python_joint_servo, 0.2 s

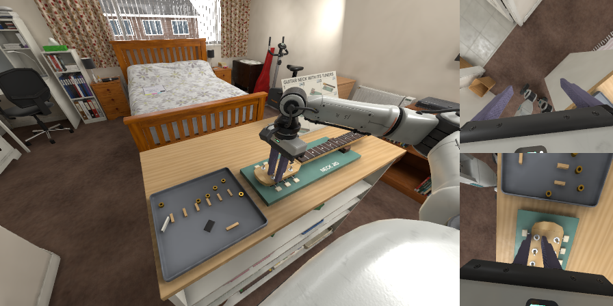R joints 80 79 -77 114 -91 94 -51, 386 -388 62, 0 0 -100, 100 -8 0, 26. L joints 120 59 -103 99 -72 101 -92, 439 322 202, 0 0 -100, 74 -68 0, 128. Torso joints 367. Base. Camera 142 -46 468, 66 -42 -62, -54 -84 0
right.servo_j([1.389, 1.377, -1.338, 1.983, -1.580, 1.635, -0.886])
right.gripper.move(0.026)
left.servo_j([2.103, 1.030, -1.792, 1.732, -1.261, 1.765, -1.610])
left.gripper.move(0.128)
torso.move(0.367)
base.move(0.000, 0.000, 0.000)

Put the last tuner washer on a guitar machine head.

right.servo_j([1.392, 1.377, -1.335, 1.983, -1.577, 1.640, -0.885])
